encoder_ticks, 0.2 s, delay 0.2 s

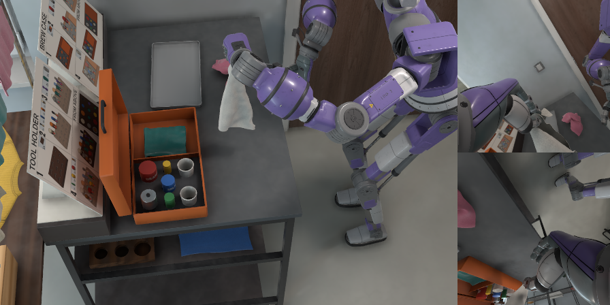R joints 52 47 -66 137 19 -57 -117, 409 -18 913, 85 50 -13, -28 24 -93, 41, tips 15 19 124, 21 75 126, 4 75 126, -13 74 122. L joints 109 40 -58 74 124 -75 -48, 560 90 1196, 5 -41 -91, -10 90 -41, 0, tips 16 -35 123, 23 -49 125, 4 -45 124, -13 -47 122. Torso joints 447. Base. Camera 720 1359 2507, -6 -58 -81, -99 12 -2
2639,2587,1302,3605,2263,1394,714,41,15,19,124,21,75,126,4,75,126,-13,74,122,3293,2501,1387,2893,3462,1196,1505,0,16,-35,123,23,-49,125,4,-45,124,-13,-47,122,447,0,0,2048

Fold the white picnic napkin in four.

2553,2558,1281,3538,2003,1508,691,41,15,19,124,21,75,125,4,75,125,-13,74,122,3308,2472,1382,2830,3487,1136,1453,0,18,-58,114,19,-32,117,4,-39,121,-13,-47,122,448,0,0,2048
